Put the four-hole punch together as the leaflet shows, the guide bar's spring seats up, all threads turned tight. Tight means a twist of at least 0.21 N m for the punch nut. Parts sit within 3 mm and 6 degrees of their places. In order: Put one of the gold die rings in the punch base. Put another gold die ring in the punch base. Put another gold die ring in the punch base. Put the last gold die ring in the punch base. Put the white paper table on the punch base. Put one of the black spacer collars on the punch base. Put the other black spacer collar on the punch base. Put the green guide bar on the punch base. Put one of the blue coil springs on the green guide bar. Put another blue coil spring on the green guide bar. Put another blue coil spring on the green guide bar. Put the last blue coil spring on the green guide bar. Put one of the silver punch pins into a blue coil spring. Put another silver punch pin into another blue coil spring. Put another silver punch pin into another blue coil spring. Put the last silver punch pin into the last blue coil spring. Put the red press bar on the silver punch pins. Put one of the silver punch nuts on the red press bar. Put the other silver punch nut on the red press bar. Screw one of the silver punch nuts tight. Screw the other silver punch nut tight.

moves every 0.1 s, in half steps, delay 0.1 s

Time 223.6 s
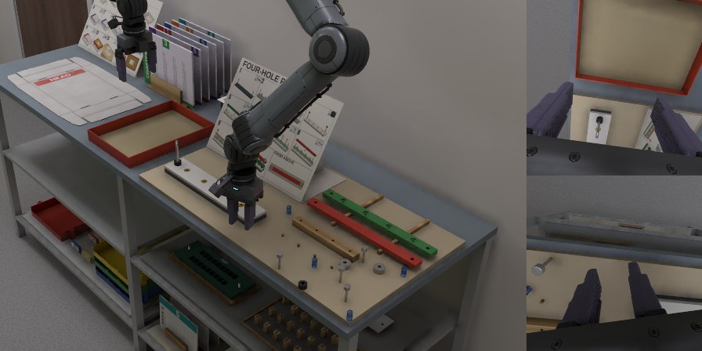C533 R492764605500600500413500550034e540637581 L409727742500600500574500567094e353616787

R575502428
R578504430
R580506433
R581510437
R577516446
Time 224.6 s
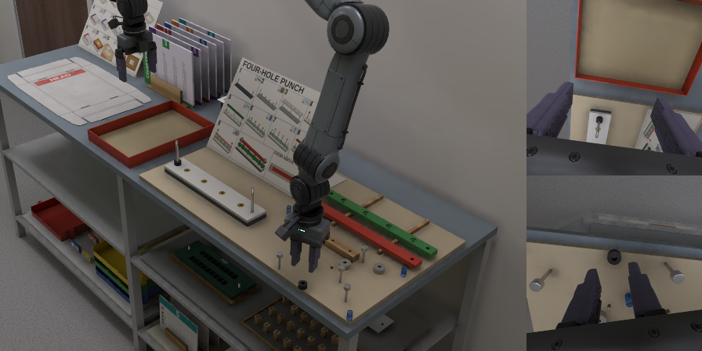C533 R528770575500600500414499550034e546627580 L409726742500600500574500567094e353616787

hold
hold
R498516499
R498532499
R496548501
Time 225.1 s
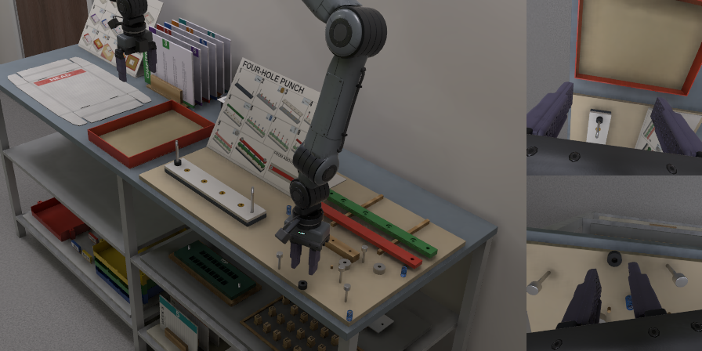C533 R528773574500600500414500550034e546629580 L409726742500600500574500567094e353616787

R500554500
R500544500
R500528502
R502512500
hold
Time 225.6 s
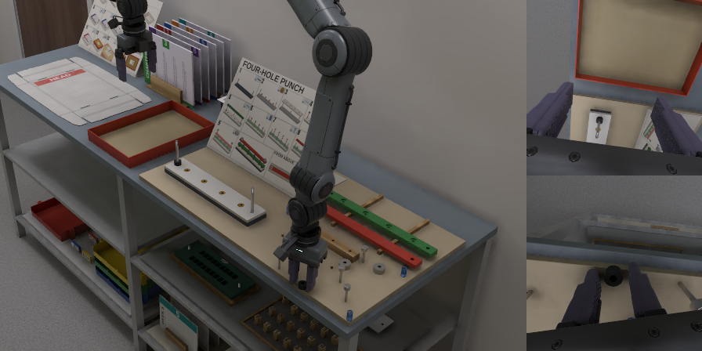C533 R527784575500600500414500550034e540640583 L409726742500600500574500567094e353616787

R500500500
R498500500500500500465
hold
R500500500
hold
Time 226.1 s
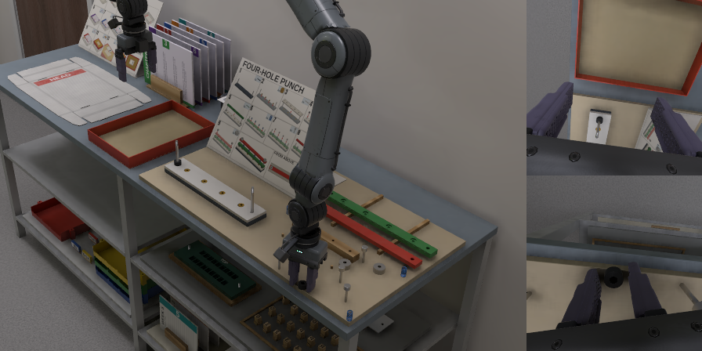C533 R527785575500600500414500550027e540641583 L409726742500600500574500567094e353616787

hold
hold
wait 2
R500486500
R497468505e521472495
R492448518
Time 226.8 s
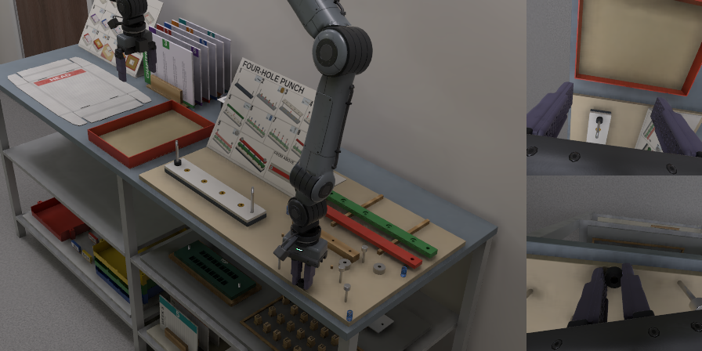C533 R527782575500600500414500550020e541639583 L409726742500600500574500567094e353616787

R483434541
R473434558
R468442570
R464450579
R463454583
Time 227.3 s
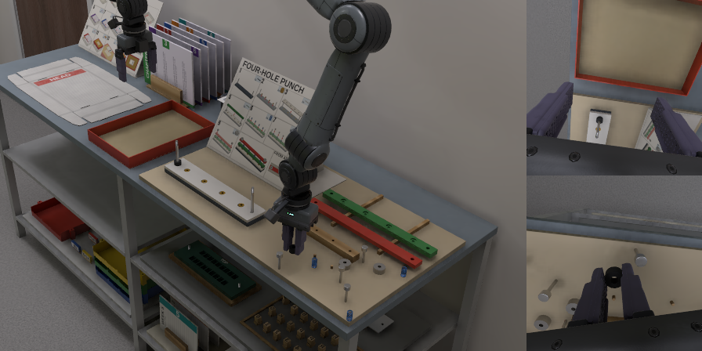C533 R521766589500600500414500550020e548626580 L409726742500600500574500567094e353616787

R463460583
R461464584
R459468586
R460470588
R460474588
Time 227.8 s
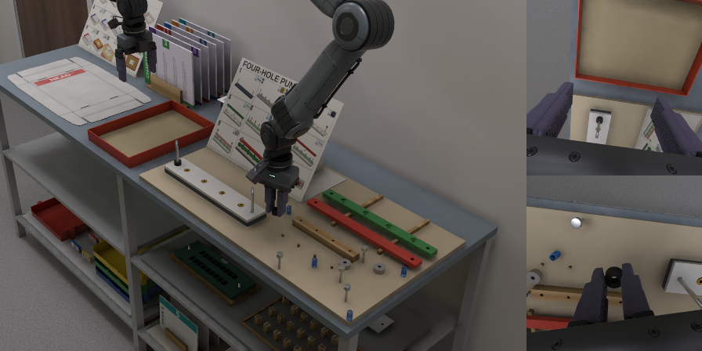C533 R510755612500600500414500550020e549625580 L409726742500600500574500567094e353616787

R460478588
R460486590e491550523
R460492588e488556528
R464504579e484558529
R471518560
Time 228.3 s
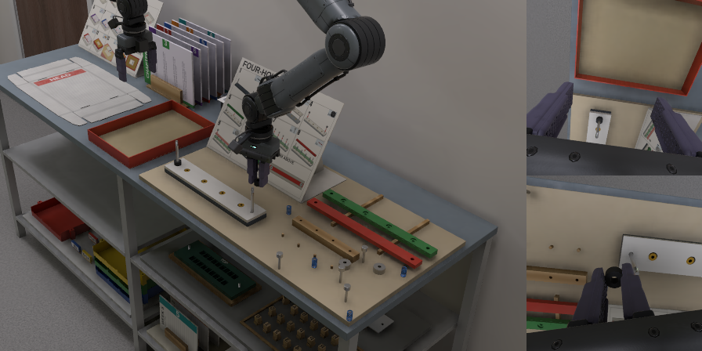C533 R499751636500600500414500550020e547636585 L409726742500600500574500567094e353616787

R486526534
R495528512
R500518500
hold
hold
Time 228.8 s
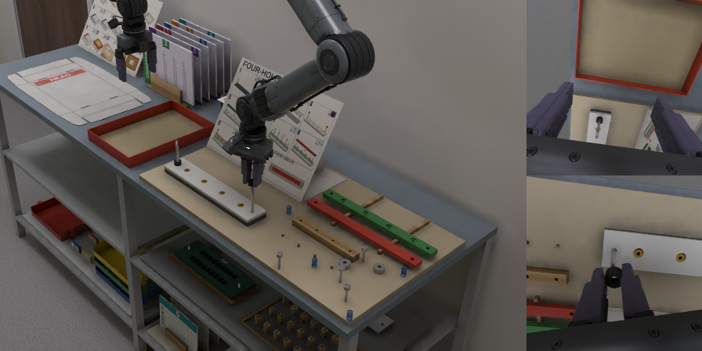C533 R496757643500600500414500550020e543645590 L409726742500600500574500567094e353616787

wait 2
R500506500
R502512500
R500512500
R500508500
hold
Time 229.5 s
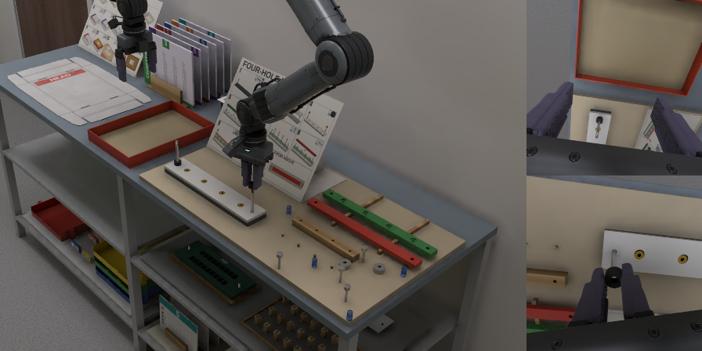C533 R496759643500600500414500550020e543646590 L409726742500600500574500567094e353616787

R502504500
hold
R500504500
hold
hold
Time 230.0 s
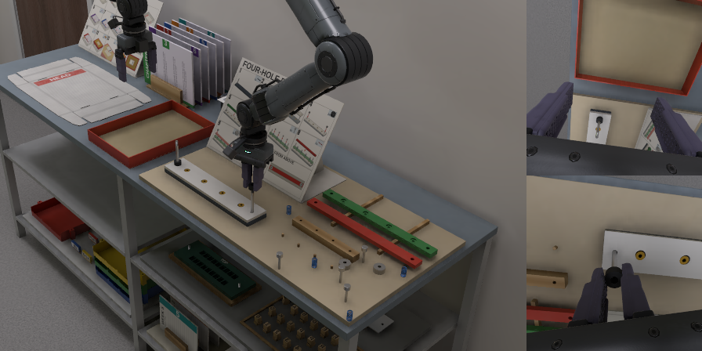C533 R496760643500600500414500550020e542647590 L409726742500600500574500567094e353616787

hold
R500508500501500504500
R502518500500500508500
R502518500
R500514502
hold
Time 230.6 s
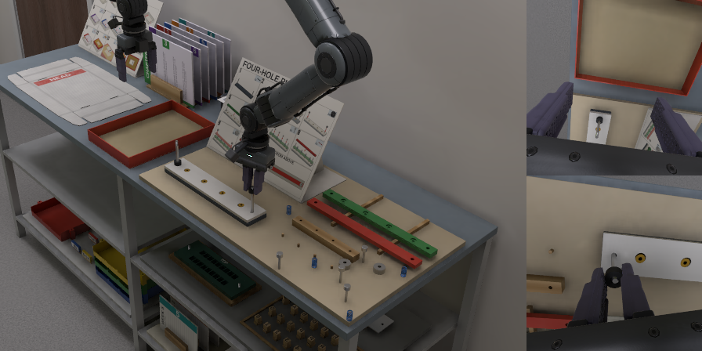C533 R497762643496600500414497550020e542647591 L409726742500600500574500567094e353616787

hold
hold
R500522498499500496500
R498546499500500492500
R498562500
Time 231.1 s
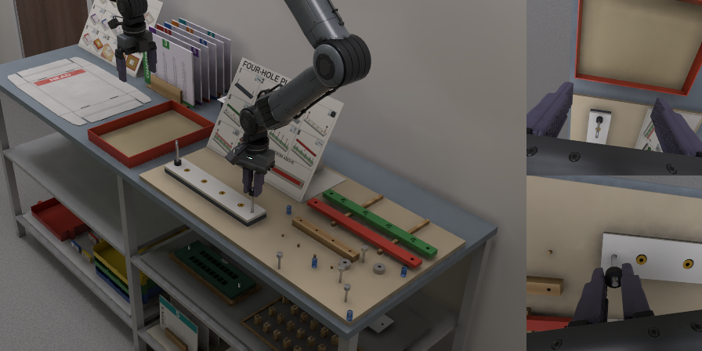C533 R497765643497600500414498550020e541649592 L409726742500600500574500567094e353616787

R500564500
R500546500
R500522500
hold
hold
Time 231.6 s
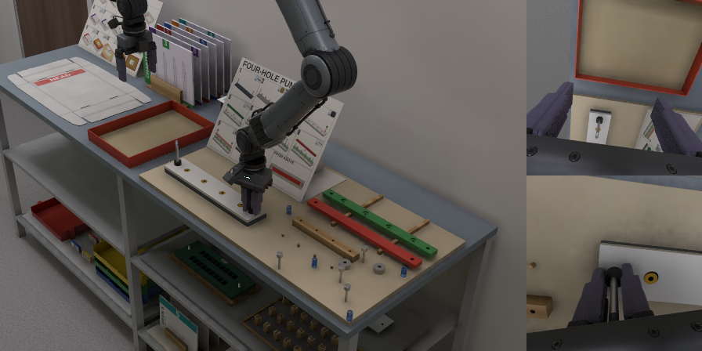C533 R496779643500600500414500550020e536656596 L409726742500600500574500567094e353616787

R500500500500500500511
hold
hold
hold
hold
hold
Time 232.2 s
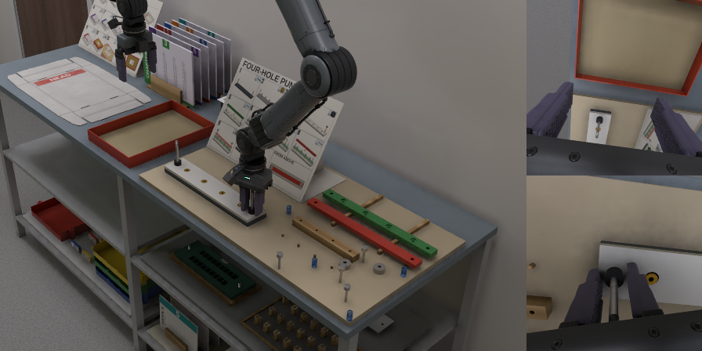C533 R496779643500600500414500550031e536657596 L409726742500600500574500567094e353616787

R500498500
R500484500
R502464500500500500514
R502434500e526466481
R504410499500496500500e536454477
R518404500500484500500
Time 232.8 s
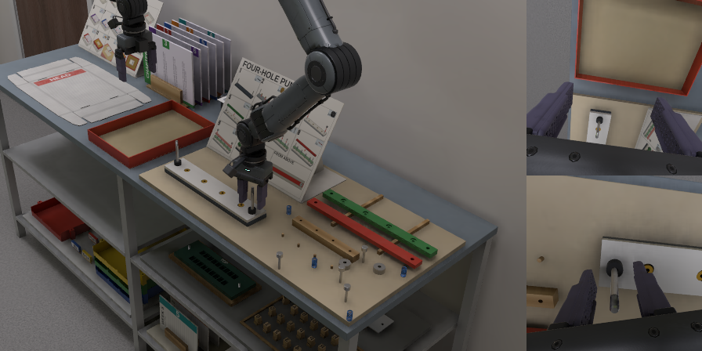C533 R496770643500600500414500550045e539652593 L409726742500600500574500567094e353616787

R536408497500474500500
R559424496500468500500
R577444494500464500500
R589462493500462500500
R593476492500462500500
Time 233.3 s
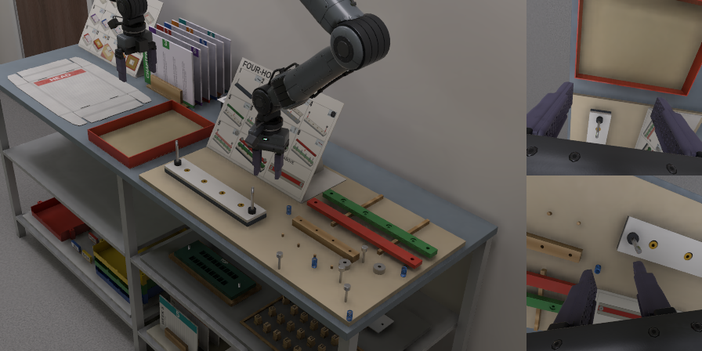C533 R509748642500600500404500528045e551634587 L409726742500600500574500567094e353616787

R595486493500464500500
R597496493500464500500
R597504493500464500500
R599510492500464500500
R599516492500464500500
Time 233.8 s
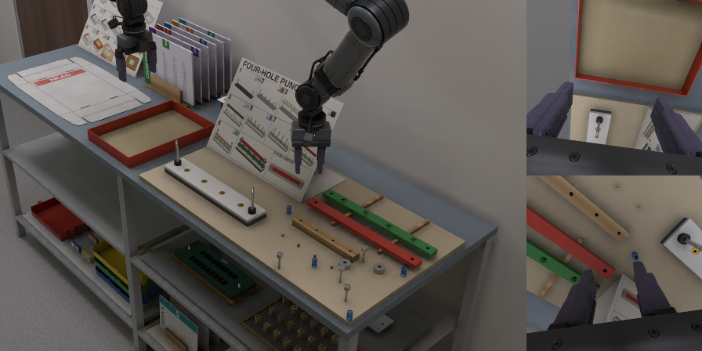C533 R535745640500600501400500493045e558622587 L409726742500600500574500567094e353616787

R599522492500464498500
R597528493500464498500
R595534493500464500500
R589542495500464500500
R583550494500464500500
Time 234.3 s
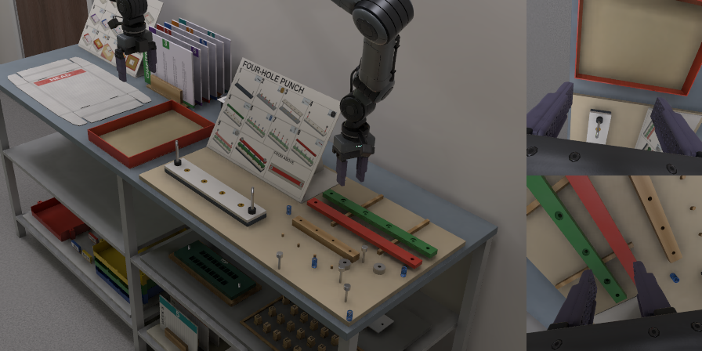C533 R562752638500600500409500459045e560623590 L409726742500600500574500567094e353616787

R571562495500464498500e510544541
R555570497500466498500
R533560500500478500500
R510544498498490500500
R501522498500496498500
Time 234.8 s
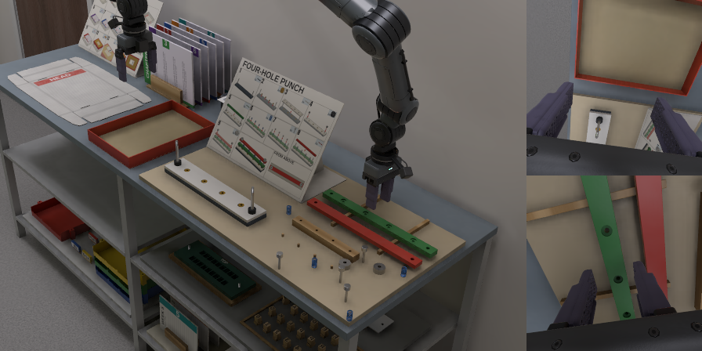C533 R579768637499600500425500434045e562635600 L409726742500600500574500567094e353616787

hold
hold
hold
R502516500
R502532500
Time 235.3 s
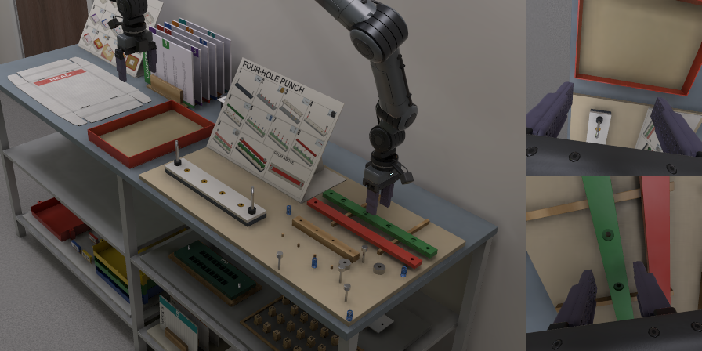C533 R579771637500600500426500432045e561637602 L409726742500600500574500567094e353616787

R498544500
R500548500
R500540500
R500526500
R501514498
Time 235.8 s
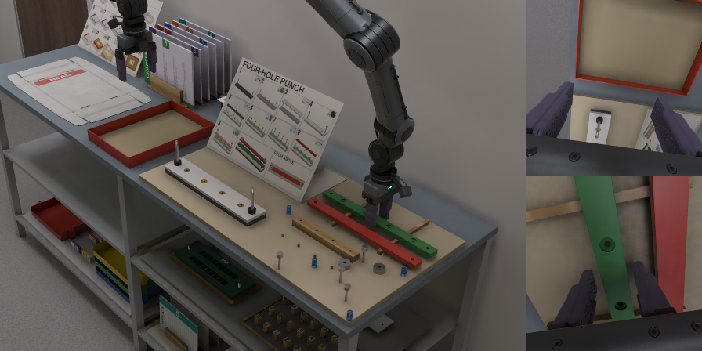C533 R580782637500600500426500432045e559645608 L409726742500600500574500567094e353616787

hold
hold
R500498500500500500460
R500500500500500500460
R500500500500500500460
hold
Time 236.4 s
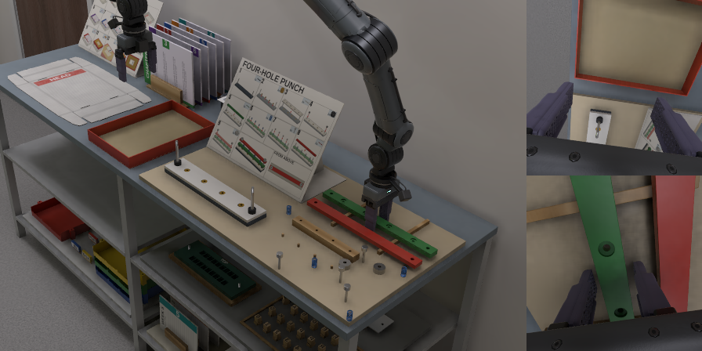C533 R580783636500600500426500432041e558647609 L409726742500600500574500567094e353616787

R500500500500500500466
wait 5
R500490500
R497478497
R487462487
R469450475
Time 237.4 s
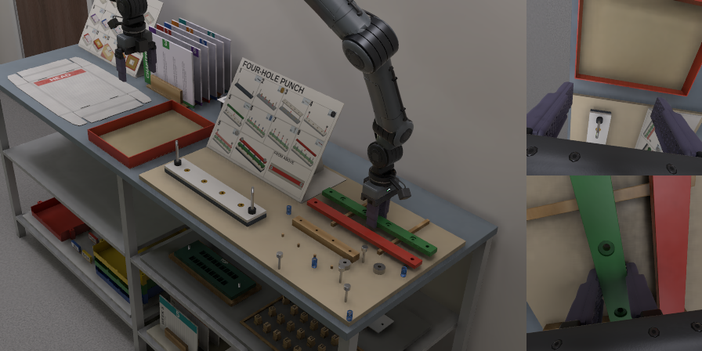C533 R579781636500600500426500432030e559645607 L409726742500600500574500567094e353616787

R449448461
R435452454
R422458459
R417462471
R411468489
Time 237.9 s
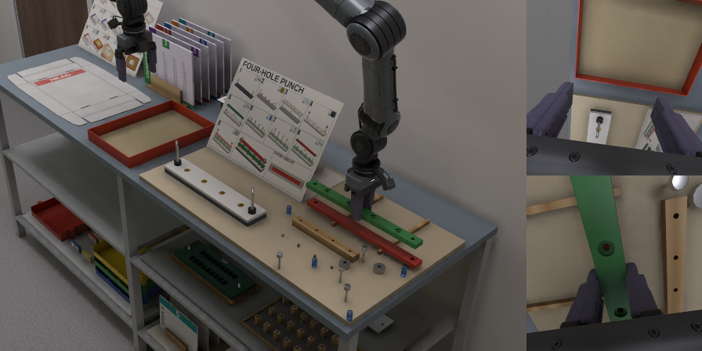C533 R565769626501600500426500432030e558631593 L409726742500600500574500567094e353616787

R409470506
R410472526
R414474537
R414476544
R417476547
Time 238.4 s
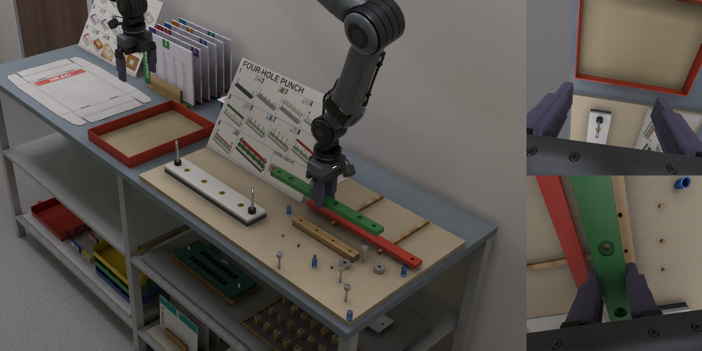C533 R540761630501600500426500432030e556628588 L409726742500600500574500567094e353616787

R417478549e495528514
R418478551
R418480553
R418482551
R416484551
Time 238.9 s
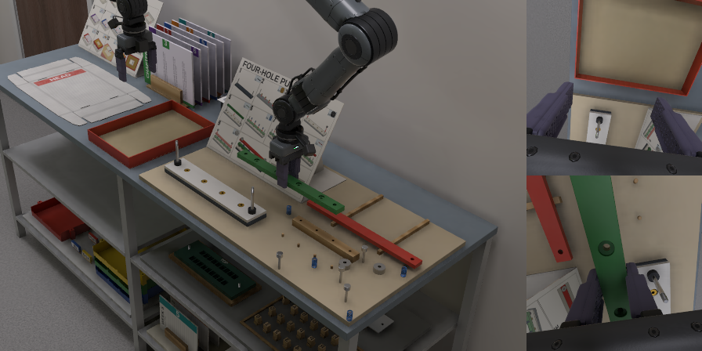C533 R517755643501600500426500432030e553636591 L409726742500600500574500567094e353616787

R416486551
R416486553
R416488553
R418492553e465560543
R418496551e462560548
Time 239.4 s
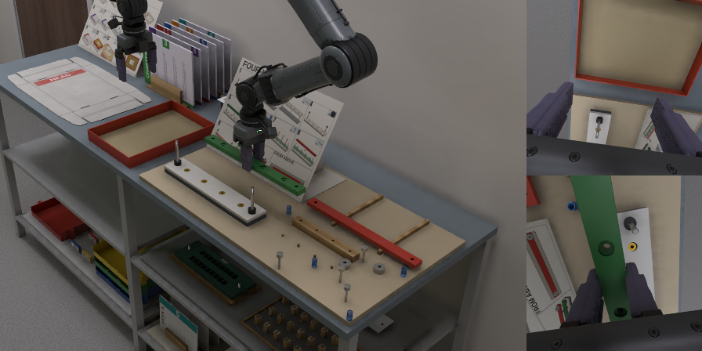C533 R494752658500600500426500432030e545652598 L409726742500600500574500567094e353616787

R418500553e457558552
R419508548500500502500e454556555
R432518543
R450526533
R471526517
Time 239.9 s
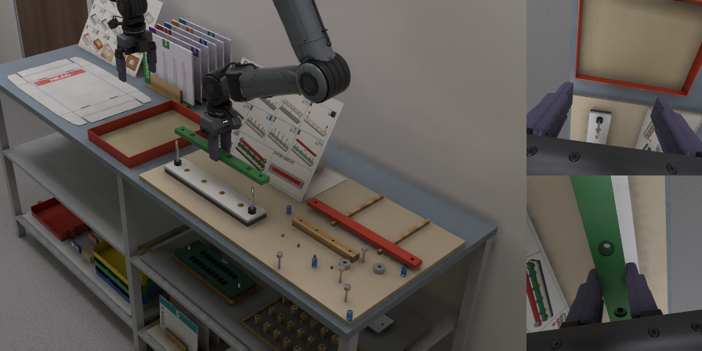C533 R472754671500600500426500432030e534667613 L409726742500600500574500567094e353616787

R489520505
R500510500
R500502500
hold
hold
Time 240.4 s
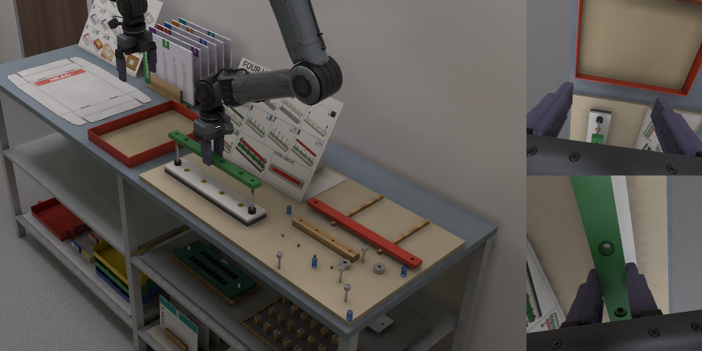C533 R469759674500600500426500432030e531670617 L409726742500600500574500567094e353616787

R500502498
R500508498
R500508500
R500504502
R500502500
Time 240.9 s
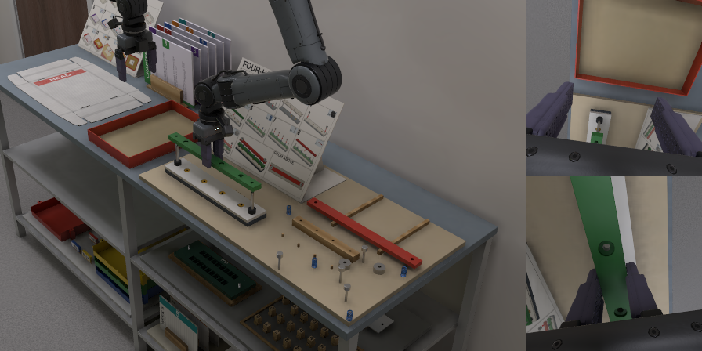C533 R468760673500600500426500432030e531670618 L409726742500600500574500567094e353616787

R500502498
R500502498
R500502500
hold
hold
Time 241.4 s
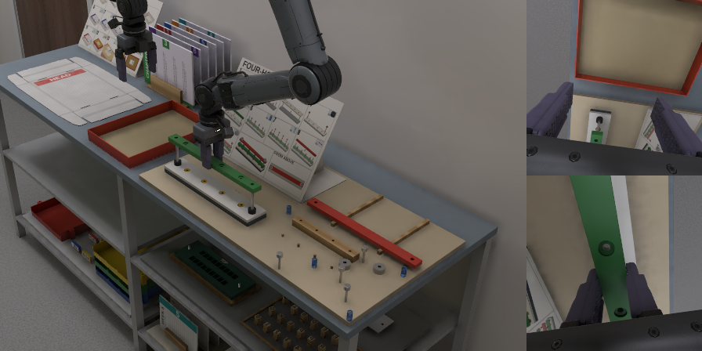C533 R468762673500600500427500432030e531671618 L409726742500600500574500567094e353616787

hold
R499500502494500501500
R500506502490500500500
R500518500492502502500
R500528502
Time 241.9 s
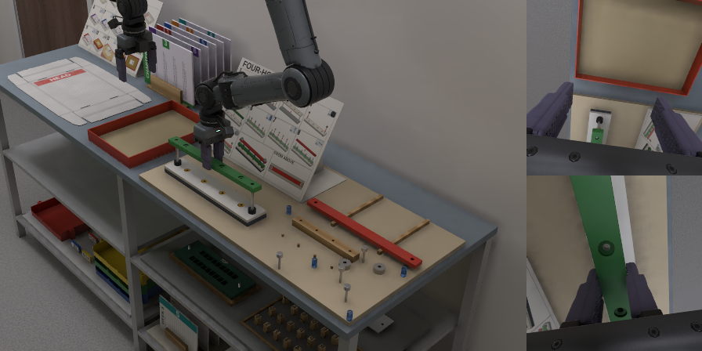C533 R468763673499600496426496432030e527672616 L409726742500600500574500567094e353616787

R500520502
hold
hold
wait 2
R499514502506502499500
R500530500512502497500
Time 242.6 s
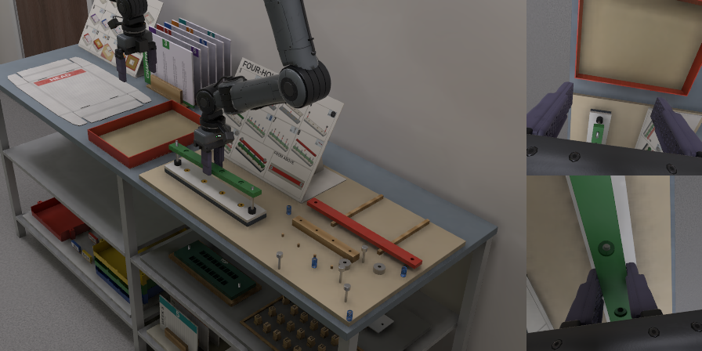C533 R468767673499600495426496432030e525673617 L409726742500600500574500567094e353616787

R500540500
R500542500
R500530498500500500500
R500514498
R502504500
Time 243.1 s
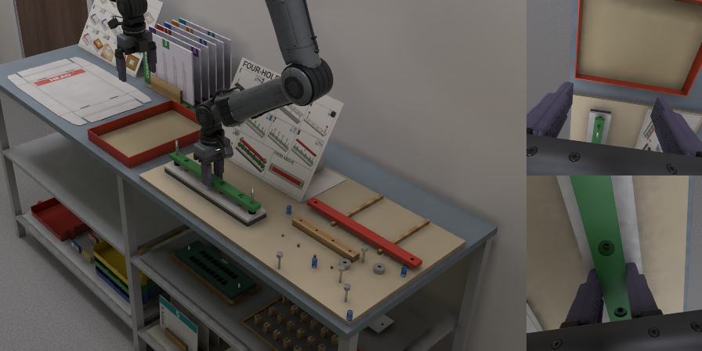C533 R468777673500600500426500432030e527674623 L409726742500600500574500567094e353616787

hold
hold
R500500500502500500512
hold
hold
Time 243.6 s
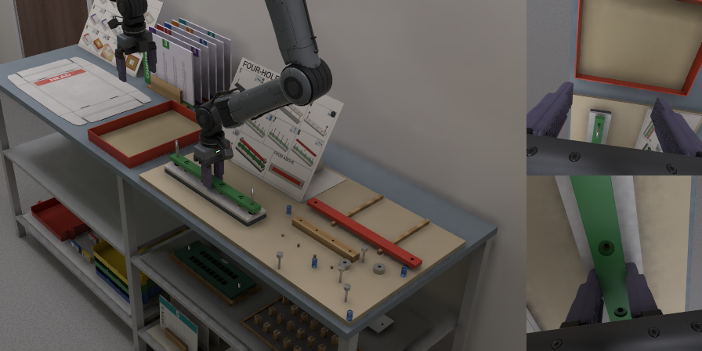C533 R469777673500600500426501432030e526674623 L409726742500600500574500567094e353616787

R500500500500500502500
hold
hold
R500498500
R502486500
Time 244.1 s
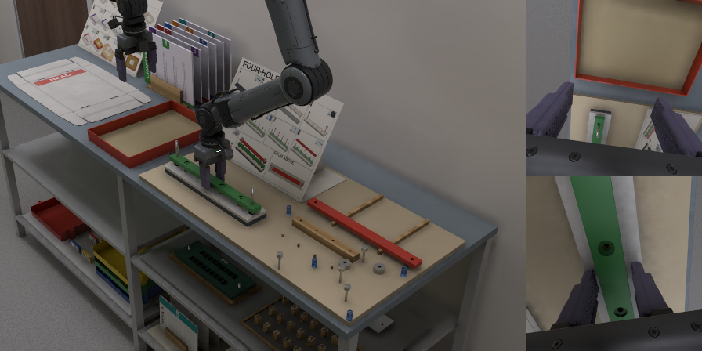C533 R468777673500600501426500432042e526674623 L409726742500600500574500567094e353616787

R507474496
R528460487
R550452478498498500485
R571458470
R580468466
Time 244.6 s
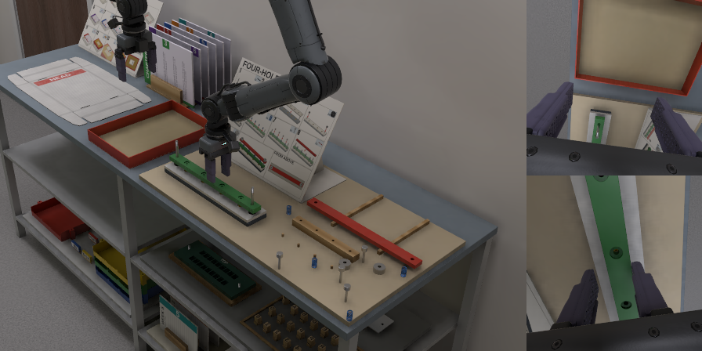C533 R474769671500600500427500432042e532670617 L409726742500600500574500567094e353616787

R586478463e552450459
R590486462500498498500e551448463
R590494464e543450465
R588498462
R588504462
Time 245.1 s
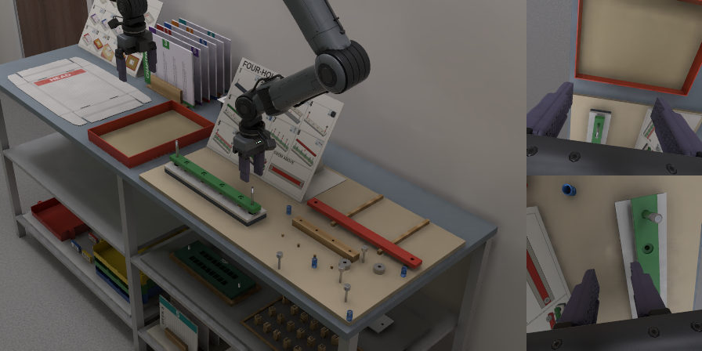C533 R498763661500600500428500431032e545656605 L409726742500600500574500567094e353616787

R588510464500498500500
R576520467
R564528474
R537530485
R513528495
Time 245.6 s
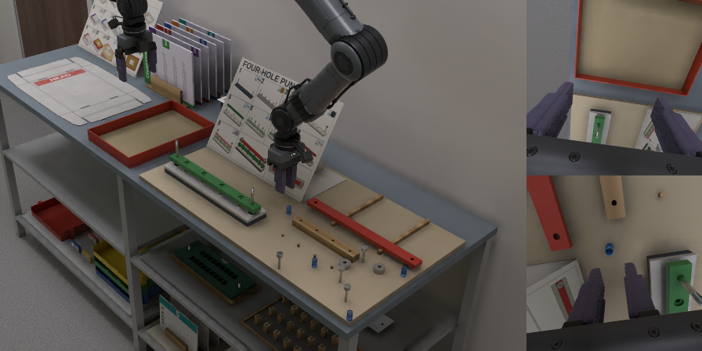C533 R520767651500600500428500430027e552647600 L409726742500600500574500567094e353616787

hold
R498504499
hold
hold
R500516500
